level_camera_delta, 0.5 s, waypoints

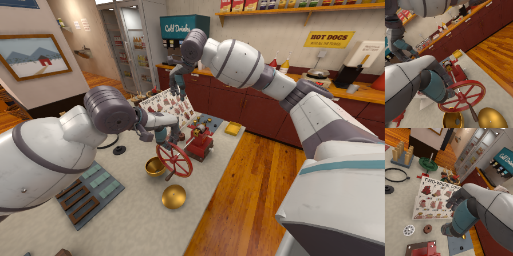R -70 268 636, 0 100 0, -51 0 86, 56, tips 21 20 153, 34 96 155, 9 96 154. L -83 345 358, 7 99 11, -54 13 -83, 6, tips 23 -41 153, 32 -68 154, 9 -67 154. Base. Head -41 37. Camera 602, 0 61 79, 100 0 0

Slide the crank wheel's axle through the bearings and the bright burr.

R500500499500500500501t500500500i500500500m500500500 L498494507501506500494t500468487i497518492m498512493 B500500500
